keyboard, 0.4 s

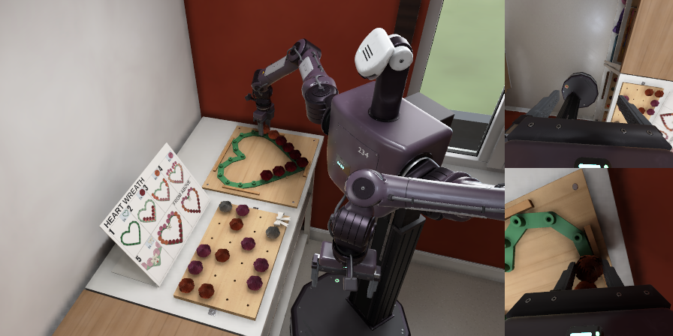R 7 1182 1554, 0 100 0, 55 0 84, 49. L 165 828 509, 0 100 0, -97 0 25, 110. Base. Camera 1213, -3 67 74, 100 4 0

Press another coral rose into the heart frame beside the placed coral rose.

R> d1 f9 s1 x14 L> d1 s2
